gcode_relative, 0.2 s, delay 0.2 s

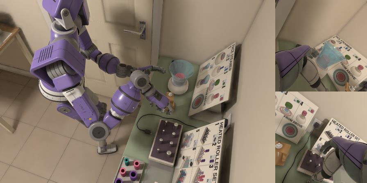R 446 -272 212, 0 0 -100, 87 -49 0, 73, tips 15 3 124, 23 91 126, 6 90 125, -10 40 66. L 475 -19 127, 72 -63 -28, -66 -75 0, 96, tips 15 23 117, 21 -116 118, 4 -117 119, -13 -117 115. Base. Camera 316 -814 1156, 2 57 -82, 100 -7 -2

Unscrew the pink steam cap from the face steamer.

T1 G91 G1 X0.0 Y0.0 Z0.0 A0.0 B0.0 C0.0 S72.8
M100 (base) 16.3 4.6 3.7
